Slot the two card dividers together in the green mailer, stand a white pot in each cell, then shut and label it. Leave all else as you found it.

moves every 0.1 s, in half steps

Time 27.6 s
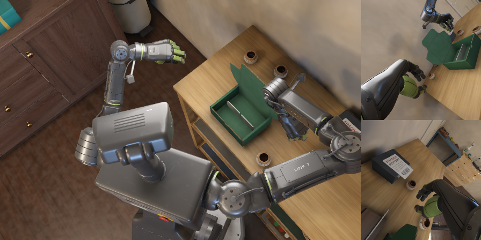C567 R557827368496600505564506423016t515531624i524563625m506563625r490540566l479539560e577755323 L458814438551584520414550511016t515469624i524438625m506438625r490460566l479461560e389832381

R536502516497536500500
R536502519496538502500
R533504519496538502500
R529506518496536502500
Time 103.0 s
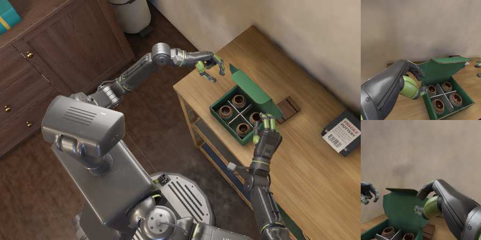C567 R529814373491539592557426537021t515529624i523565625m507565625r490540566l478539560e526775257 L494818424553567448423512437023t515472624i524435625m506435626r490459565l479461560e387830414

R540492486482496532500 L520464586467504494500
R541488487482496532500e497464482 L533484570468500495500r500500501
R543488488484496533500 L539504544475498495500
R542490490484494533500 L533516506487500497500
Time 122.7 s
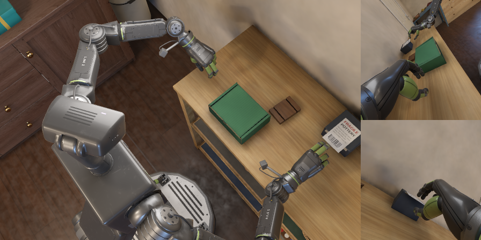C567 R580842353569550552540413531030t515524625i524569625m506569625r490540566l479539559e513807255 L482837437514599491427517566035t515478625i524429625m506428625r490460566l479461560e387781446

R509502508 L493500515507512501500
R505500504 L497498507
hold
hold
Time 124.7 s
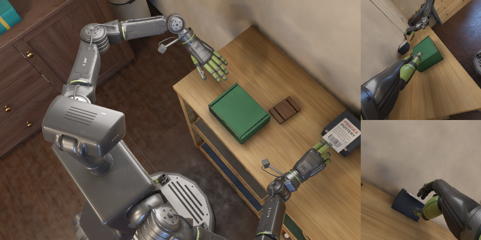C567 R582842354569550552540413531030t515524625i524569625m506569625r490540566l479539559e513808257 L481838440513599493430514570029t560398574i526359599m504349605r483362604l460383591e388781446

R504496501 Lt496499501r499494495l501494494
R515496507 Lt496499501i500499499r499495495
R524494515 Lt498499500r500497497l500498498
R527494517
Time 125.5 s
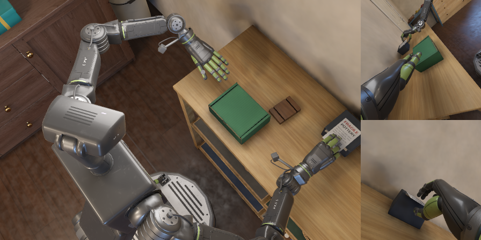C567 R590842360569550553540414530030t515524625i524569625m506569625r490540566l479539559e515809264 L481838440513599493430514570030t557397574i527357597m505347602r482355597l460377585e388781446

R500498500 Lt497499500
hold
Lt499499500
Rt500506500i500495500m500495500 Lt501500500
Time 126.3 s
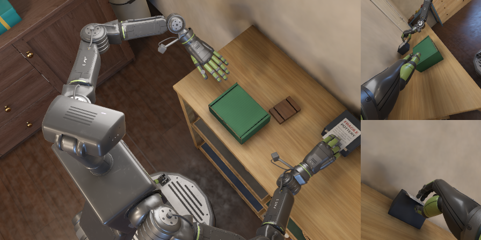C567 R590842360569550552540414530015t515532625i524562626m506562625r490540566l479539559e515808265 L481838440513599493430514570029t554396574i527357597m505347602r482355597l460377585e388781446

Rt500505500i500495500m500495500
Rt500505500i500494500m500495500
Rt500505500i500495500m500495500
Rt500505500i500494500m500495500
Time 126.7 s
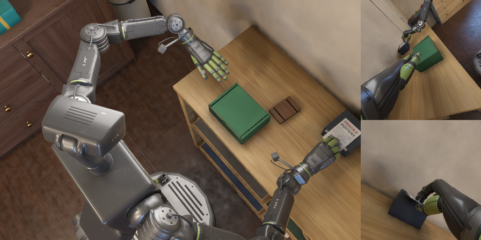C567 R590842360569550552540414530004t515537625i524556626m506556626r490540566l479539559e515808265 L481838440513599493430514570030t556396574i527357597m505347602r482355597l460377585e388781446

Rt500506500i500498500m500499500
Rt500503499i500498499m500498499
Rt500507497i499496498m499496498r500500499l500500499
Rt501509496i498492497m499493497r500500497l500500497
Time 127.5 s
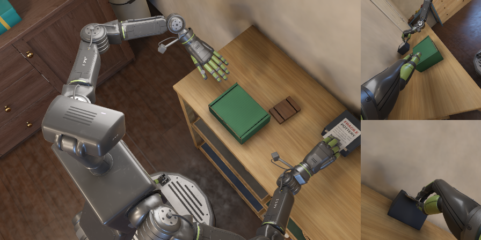C567 R590841360569550553540413530000t515542623i524555626m506555625r490540561l479540556e515808265 L481838440513599493430514570030t556396574i527357597m505347602r482355597l460377585e388781446

Rr500500497l501501498
Rl500500498
Rt500507498r500501497l500500498
hold
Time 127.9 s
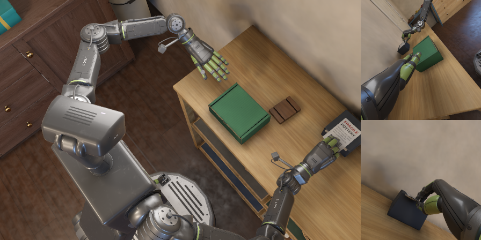C567 R590841360569550553540413530000t515541624i524555626m507555625r490541558l479540553e515808265 L481838440513599493430514570030t556396574i527357597m505347602r482355597l460377585e388781446

Rr500501498l500501498
R498498499
R498488499
R498480499r500501499l500501499
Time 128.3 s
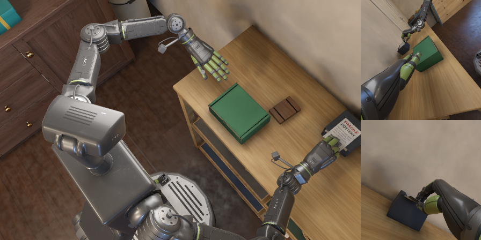C567 R590840360569550553540413530000t515541624i523554625m506554625r490541557l478541551e516808264 L481838440513599493430514570030t556396574i527357597m505347602r482355597l460377585e388781446

R497474497t501508497i499493497
R495466496t501509497i499494498r499501499
R497458497r499501499
R498448499
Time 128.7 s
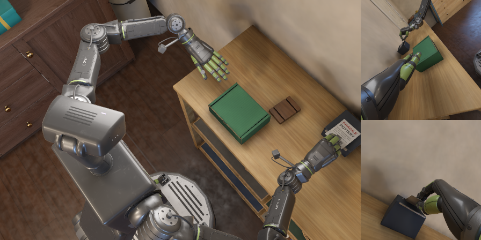C567 R590832360569550552540414530000t515542624i524553625m506553625r490543556l478542551e516805262 L481838440513599493430514570030t556396574i527357597m505347602r482355597l460377585e388781446

R500444500
R500442500
R500440500
R498442499e510472490
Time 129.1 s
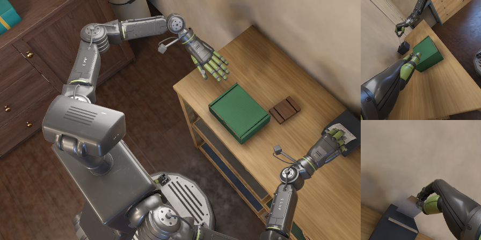C567 R590820360569550553540413530000t515542624i524553625m506553625r490543556l478542551e518801258 L481838440513599493430514570030t556396574i527357597m505347602r482355597l460377585e388781446

R498448499e511474493
R498462499e507482495
hold
R498492499
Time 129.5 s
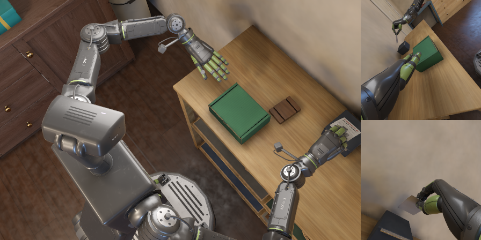C567 R590814360569550553540414530000t515542624i524553625m506553625r490543556l478542551e519796257 L481838440513599493430514570030t556396574i527357597m505347602r482355597l460377585e388781446

hold
hold
R477498507500500497500
R452498518
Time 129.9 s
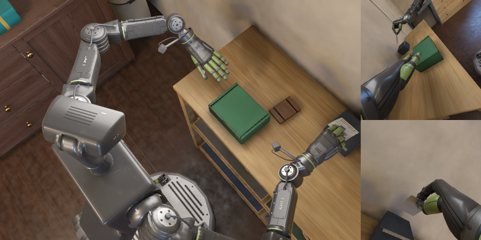C567 R587814361569550552539413530000t515542624i524553625m506553625r490543556l478542551e519797257 L481838440513599493430514570030t556396574i527357597m505347602r482355597l460377585e388781446

R430498529501500498500
R417498536503500497500 L498498499
R407500538e496520520
R404500538503498497500e498520524
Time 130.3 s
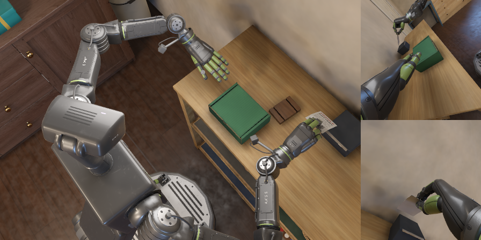C567 R569814369570548553538412529000t515542624i524553625m506553625r490543556l478542551e518801259 L481838440513599493430514570030t556396574i527357597m505347602r482355597l460377585e388781446

R406500540503498497500
R406500540503498497500
R404498538
R404498538503500497500e489534545
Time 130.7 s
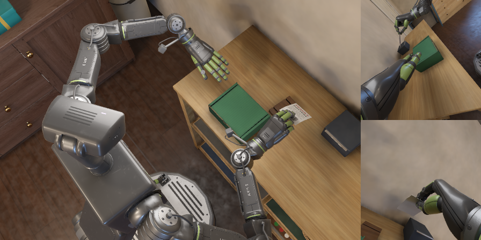C567 R549814377570546555536411528000t515542624i524553625m506553625r490543556l478542551e516808266 L481838440513599493430514570030t556396574i527357597m505347602r482355597l460377585e388781446

R406498540503498497500e487532551
R406498540503498497500e480536553
R404500538e475538557
R406500537503500497500e472538560
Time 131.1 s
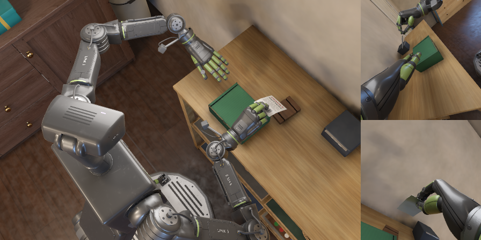C567 R528814386571543556534410527000t515542624i524553625m506553625r490543556l478542551e512815277 L481838440513599493431514570030t556396574i527357597m505347602r482355597l460377585e388781446

R407498538503498497500e468536562
R409500537503498497500e465534562
R420506533
R436514525501500498500
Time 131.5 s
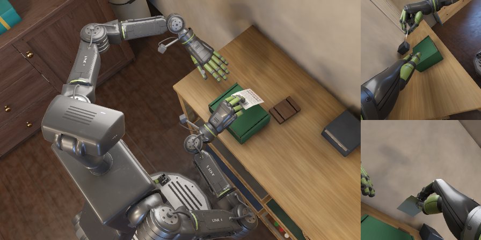C567 R510816394571541557532409526000t515542624i524553625m506553625r490543556l478542551e504823290 L481838440513599493431514570030t556396574i527357597m505347602r482355597l460377585e388781446

R463524511501498498500
R487532500
R500522497500500500500
hold
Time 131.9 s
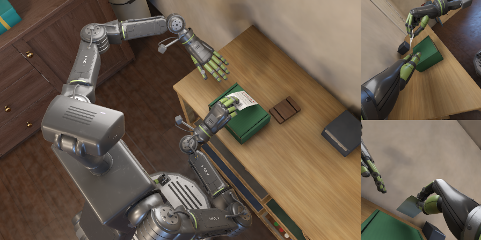C567 R507821395572540557531409526000t515542624i524553625m506553625r490543556l478542551e500826292 L481838440513599493430514570030t556396574i527357597m505347602r482355597l460377585e388781446

hold
R500498497
hold
hold
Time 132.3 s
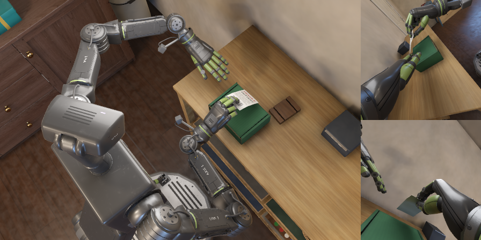C567 R507821395572541557531409526000t515542624i524553625m506553625r490543556l478542551e500826292 L481838440514599493431514570030t556396574i527357597m505347602r482355597l460377585e388781446

hold
R501498496
hold
hold
hold
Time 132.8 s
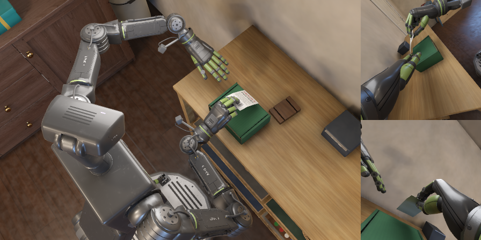C567 R507821395572541557531409526000t515542624i524553625m506553625r490543556l478542551e500826292 L481838440514599493430514570030t556396574i527357597m505347602r482355597l460377585e388781446

R500512497
R499526494502498501500e501502496 L502498494
R498532493e499502494 L514502480
R496530492 L527508463
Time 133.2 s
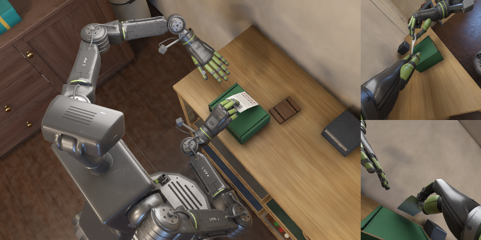C567 R507826395571541558532409526000t515542624i524553625m506553625r490543556l478542551e500827291 L482838438514599493430514570030t556396574i527357597m505347602r482355597l460377585e389782446

R493530489 L541512446
R489530488 L551516433
R487528487 L556518427
R486528486500498500500 L555520429e557508487
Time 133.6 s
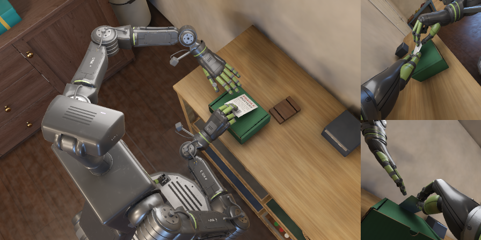C567 R505832393571541558532409526000t515542624i524553625m506553625r490543556l478542551e498829289 L493842426513599493430514570030t556396574i527357597m505347602r482355597l460377585e398785444

R486528489 L545522441
R490524490 L535524456
R492514494 L517534475
L505536491
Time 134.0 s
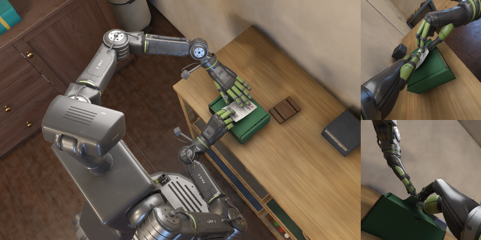C567 R503838391570541558531409526000t515542624i524553625m506553625r490543556l478542551e496830288 L501848416513599493431514571030t556396574i527357597m505347602r482355597l460377585e407787441

L498532496
L500522497
L498520499
L498520499m499501501
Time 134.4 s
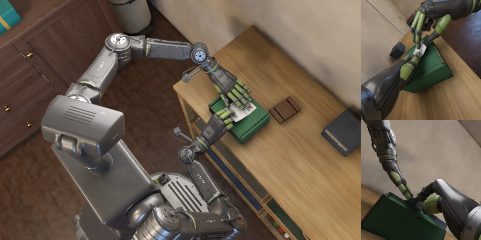C567 R503838391570541558531409526000t515541624i524553625m506553625r490543556l478542551e496830288 L501854416515599493431516570032t556396574i527355595m505344599r482355597l460377585e407791440

L497518497503500503500
Lr500501501
Lt499500501m499504505
Lm499505506r500502502
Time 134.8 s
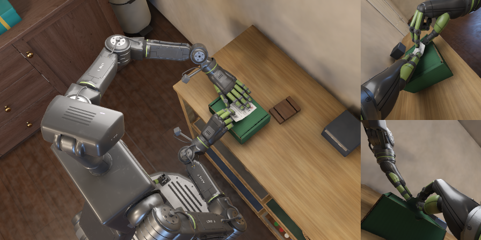C567 R503838391570541558531409526000t515541624i524553625m506553625r490543556l478542551e496830288 L501854416516598492431517570033t557396574i526354593m505343598r482354596l460377585e406792439

Rt501506498i499496498m500497498 Li501503504m499506506
R501494498t500502499i500499499m500499499 Lt498500501i501503505m498506507r500502502
R501492498t500499500i500501500m500501500 Li501504505r501502503
R501492498t500497500i500503500m500503500 Lt499500501i501505506m498505506
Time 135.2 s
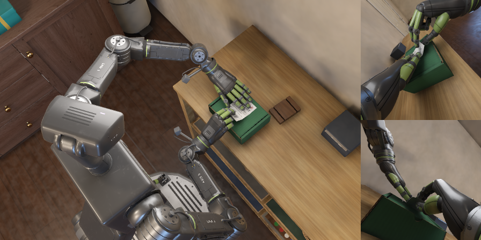C567 R503837392570541558531409526000t515539624i524553625m507553624r490543556l478542551e496830288 L501854416517598491431518570032t556396574i527354594m505344599r482355597l460377585e406792439

R501492498t500496499i500506500m500506500 Li501504504m498506507
R503492500t500488499i500512500m500512500r500499504l500498504 Lt499500500i501505505m498507508
R503492500t500488500m500510501r500499503l500499503 Lt499500500i501505506m498507508r500501501
R500494497t500489500m500507501r500498507l501498506 Li501505507m498508509
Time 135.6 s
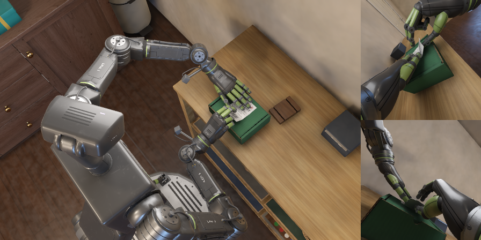C567 R504836392570541558531409526021t515528624i524563625m507564625r490542558l478540553e496830288 L501854416517598491431518570031t555396575i527355595m505345599r482355597l460377585e406792439

R498494496t500494500r500499504l501500503
Rl500500503 Li500506506m498509510r500502502
R498496496r500500502l500500502 Li500508508
R497498495t500502500 Li500507507
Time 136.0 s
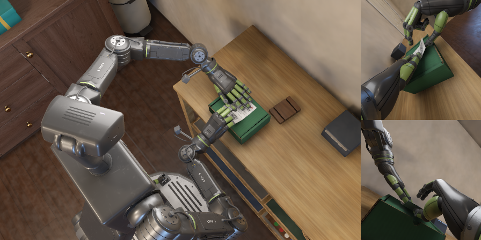C567 R503835392570541558531409526030t515521624i524566625m507566625r490541563l478540557e496830288 L501854416517598491431518570031t555396575i527356597m505346601r482356598l460377585e406792439

Rt500503500r500500502 Li500505505m498509509r501501500
R495498493t500505500r500500502l501500501 Lr501500500
Rt500505499i500501500 Lm497509509
R494498495t499505499
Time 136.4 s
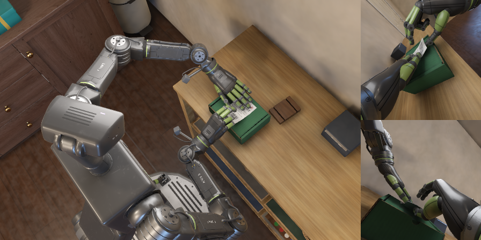C567 R503835391570540558531409526027t516524625i524566625m507566625r490541565l479540559e496830288 L501854416517598491431518570030t555396575i527356597m505346601r483356598l460377585e406792439

Rt499505499l500499501 Lm497509510
R494498495
R492496494t499504499
Rt499504499
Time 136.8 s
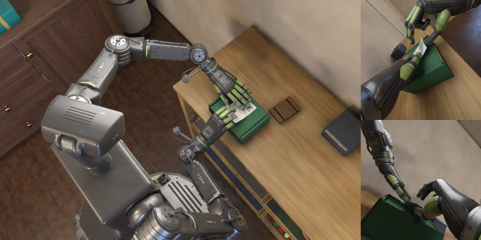C567 R502835391570540558531409526024t515527624i524567625m507566625r490540566l478539560e496830288 L501854416517598491431519570030t555396575i527357597m504346601r483356598l460377585e406792439

R497498495t500501500e503496503 Lr500499500
R498500496t501499501e505496504 Li501504505m498509509
hold
R498500496
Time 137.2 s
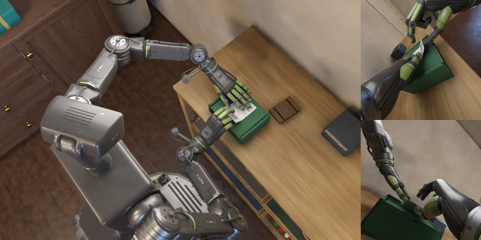C567 R501835390570541558531409526024t515528624i524567625m507566625r490540566l478539560e496830288 L501854416517598491431518570031t555396575i527357597m504346601r483355597l460377585e406792439

Li501504504m498510511r500499499
R497498495 Li501503503m498511511
hold
R498498496 Li501504504m498510510r500499499
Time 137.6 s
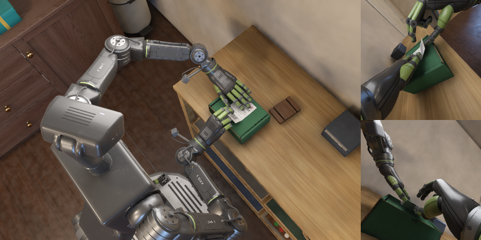C567 R501835390570541558531409526024t515527624i524567625m507566625r490540566l478539560e496830287 L501854416517598491431518570030t555396575i527357597m504346601r483354596l460377585e406792439

R498498496 Lm498511511
R495498496
R495500496
R495500496 Lm498512511
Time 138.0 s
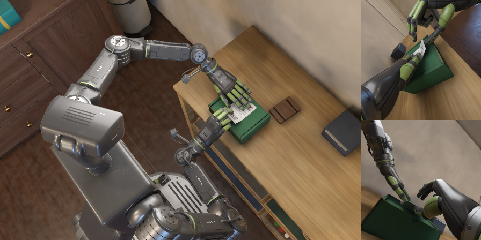C567 R500835389570541558531409526024t515527624i524567625m507566625r490540566l478539560e496830287 L501854416517598491431518570030t555396575i527357597m504346601r483353596l460377585e406792439

R495498493
R489498488 Lm498512512
R486498486 Lm498512512
R489498491 Lm498513513
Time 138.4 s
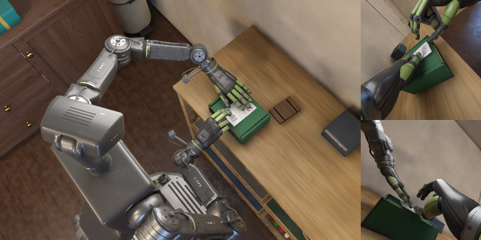C567 R498835387570541558531409526024t515527624i524567625m507566625r490540566l478539560e495831286 L501854416517598491431518570030t555396575i527357597m504346601r483353596l460377585e406792439

Lm498512512
Li501503503
hold
hold
R500498497 Lm498513513
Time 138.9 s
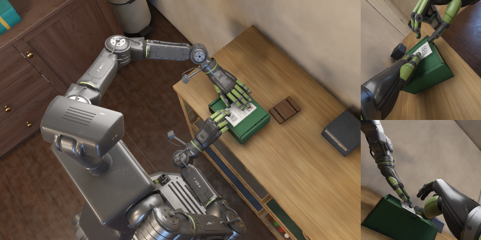C567 R498835387570541558531409526024t515527624i524567625m507566625r490540566l478539560e495831286 L501854416517598491431518570030t555396575i527357597m504346601r483353596l460377585e406792439

R497494485t500488500i500512501m500512500 L495504503
R491488464t500476500i500524501m500524500 L493488505
R493482442t500474500i500525500m500526500 L490474502i500503503
R504476426496498502500e526480436 L484468497i500499500e491468514
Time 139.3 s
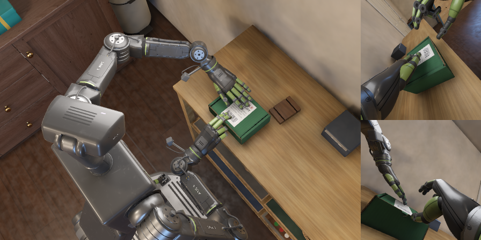C567 R497833378570541558532409526071t515504625i524591626m507591626r490540566l478539560e496830280 L500850416515599493431516571024t555396575i527360600m502355610r483353596l460377585e406790440

R526474421490494502500e544458420 L470474483i499497497m500508507e479470516
R556476424485490503500e556434406 L454484465m501501501
R574480428482486503500e557414397 L449496458m502490491
R579478431483486505500e552400395 L455502463i500499499m502488488
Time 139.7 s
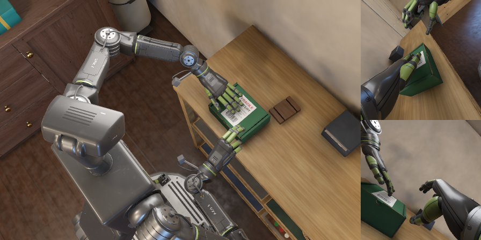C567 R509829362564550559531414540080t515499625i524594625m507594626r490540566l478539560e507817260 L491848409514599494430514570027t555396575i527357597m504353609r483353596l460377585e399785443

R578476429483486505500e536390395 L469510475m501491490
R576472428483484505500e519382394 L486516489
R575472427483484505500e502378399 L494524495
R573472425483486505500 L498526499
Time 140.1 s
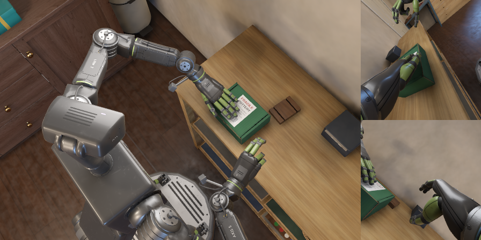C567 R525823347555559559528421554080t515499625i524594625m507594626r490540566l478539560e511792238 L488853407513599494430514570030t555396575i527357597m504347602r483353596l460377585e396787444

R571472429485486503500 L498518499
R568476432485486503500 Lm500501502
R559480443485490503500 L497504500m500501502
R544484458490492502500
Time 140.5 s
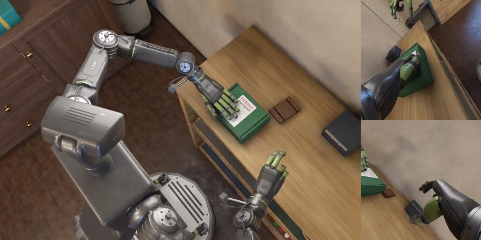C567 R539819334548567556525428565080t515499625i524594625m507594626r490540566l478539560e504772223 L488854407515599493431515570031t555396575i527356596m504345599r483353596l460377585e396788443

R526490475494494501500 Lm501503503
R510496488497498500500
Lm500504504
R497498500 Li500501501
hold
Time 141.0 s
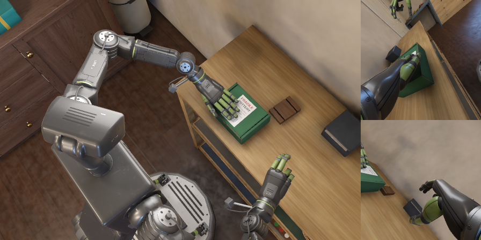C567 R541819331547568556524429566080t515499625i524594625m507594626r490540566l478539560e502769221 L488854407515599493431515570031t555396575i527356597m504345600r483353596l460377585e396788443

L497492500m500503505
L497472500m500504505
L496452502m501504505
L493442505m500501500
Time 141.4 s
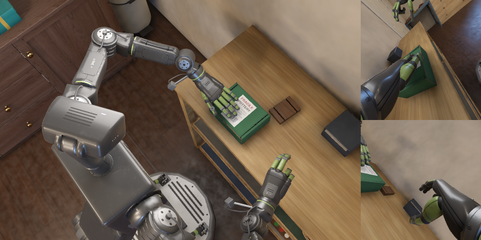C567 R541819331547568556524429566080t515499625i524594625m507594626r490540566l478539560e502769221 L488847407514599494431514571029t555396575i527357597m505349605r483353596l460377585e395786444

L482444516m500498497
L465450531
L448454545m500498498e446470510
L439458556
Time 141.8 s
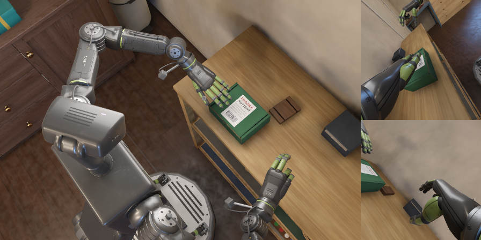C567 R541819331547568556524429566080t515499625i524594625m507594626r490540566l478539560e502769221 L480837415514599494430514571030t555396575i527357597m504347602r483353596l460377585e387780446

L434460562
L431460563
L434460560
L438462555
